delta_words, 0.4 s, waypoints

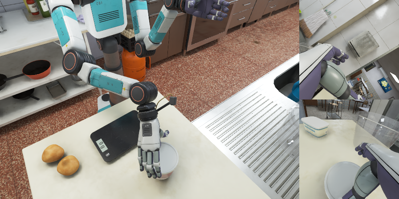R 50 563 275, 41 90 -12, -23 -2 -97, 93, tips 15 -34 107, 21 127 103, 4 127 108, -12 128 104, -31 121 81. L 197 215 626, -9 -17 -98, -100 1 9, 93, tips 15 10 122, 21 -103 119, 4 -105 123, -13 -106 119, -28 -102 98. Camera 672, 0 73 68, 100 0 0

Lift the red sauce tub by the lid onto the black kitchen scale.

R right 5 down 32 near 1 tipaway 4t500503501i500497502m500498502r500499501l500499502 L right 0
